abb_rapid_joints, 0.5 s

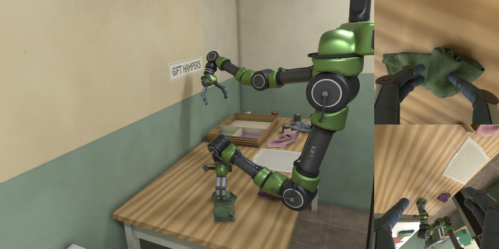R joints 17 74 39 39 -109 150, 714 -334 1133, -42 22 -88, -76 -61 21, 100, tips 0 -59 146, 12 57 147, -12 58 147. L joints -12 8 107 24 -101 124, 498 118 819, -5 22 -97, 24 -94 -22, 41, tips 0 30 146, 12 -29 147, -12 -29 146. Torso joints 568. Base. Camera 20 1164 1500, 49 -82 -29, -87 -49 -8
T_ROB_R: MoveAbsJ [17.1,74.2,39.5,38.6,-108.9,150.4], vmax, fine, tool0;
T_ROB_R: g_MoveTo 99.8;
T_ROB_R: Set_thumb [0.0,-59.4,145.7];
T_ROB_R: Set_index [11.5,57.4,146.9];
T_ROB_R: Set_middle [-11.5,57.6,146.9];
T_ROB_L: MoveAbsJ [-11.6,8.2,106.8,24.4,-100.9,123.6], vmax, fine, tool0;
T_ROB_L: g_MoveTo 41.5;
T_ROB_L: Set_thumb [0.0,29.8,145.6];
T_ROB_L: Set_index [11.5,-28.7,146.7];
T_ROB_L: Set_middle [-11.5,-28.9,146.4];
Set_torso [567.7];
Set_base [0.0,0.0,0.0];

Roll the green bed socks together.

T_ROB_R: MoveAbsJ [17.1,74.1,39.6,38.5,-109.0,150.4], vmax, fine, tool0;
T_ROB_R: g_MoveTo 100.2;
T_ROB_R: Set_thumb [0.0,-59.8,145.5];
T_ROB_R: Set_index [11.5,57.8,146.9];
T_ROB_R: Set_middle [-11.5,57.9,146.8];
T_ROB_L: MoveAbsJ [-15.6,10.7,104.4,16.5,-104.5,125.6], vmax, fine, tool0;
T_ROB_L: g_MoveTo 41.4;
T_ROB_L: Set_thumb [0.0,29.5,145.6];
T_ROB_L: Set_index [11.5,-29.7,146.5];
T_ROB_L: Set_middle [-11.5,-29.0,146.3];
Set_base [-0.1,0.0,0.0];
